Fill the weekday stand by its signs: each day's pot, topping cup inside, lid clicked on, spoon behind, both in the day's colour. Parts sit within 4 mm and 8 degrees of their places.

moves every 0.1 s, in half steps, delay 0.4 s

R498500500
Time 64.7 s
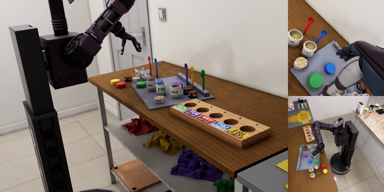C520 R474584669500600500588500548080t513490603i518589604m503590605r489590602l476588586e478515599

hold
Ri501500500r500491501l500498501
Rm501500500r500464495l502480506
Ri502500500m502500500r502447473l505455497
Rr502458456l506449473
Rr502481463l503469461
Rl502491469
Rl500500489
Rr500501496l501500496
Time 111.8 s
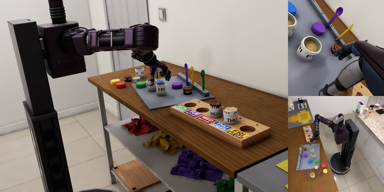C520 R506609611501600500580499560075t513495605i520583605m506583605r492534555l482532550e502544531

R425502598502478500500e505506618
R425500598502480500500e494486626
R428500597500480500500e484480625
R425502598500480500500e477492620
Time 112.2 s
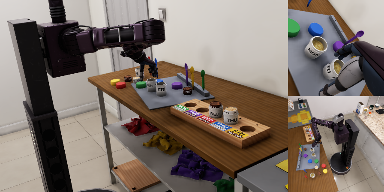C520 R493609627501600500571500570075t513495605i520583605m506583605r492534555l482532550e508544554

R425504598500482502500e475520604
R426508595500484502500
R426512595500486500500
R428520595502486500500
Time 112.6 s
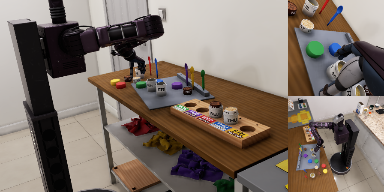C520 R479610647501600500560500580075t513495605i520583605m506583605r492534555l482532550e505542579

R430528591502488500500e450546584
R440540580502492500500e452572566
R453550562e457590544
R473550535502498500500e471584518
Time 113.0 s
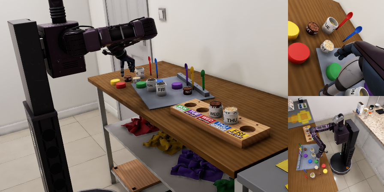C520 R464612665500600499552501585075t513495605i520583605m506583605r492534555l482533550e497547599

R488542514e484568500
R498526502e493542495
Re499518496
hold
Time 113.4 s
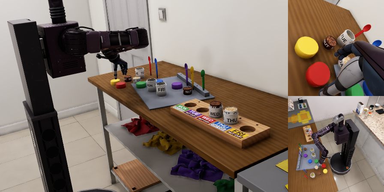C520 R454621678500600499549501587075t513495605i520583605m506583605r492534555l482533550e489562609

hold
hold
hold
hold
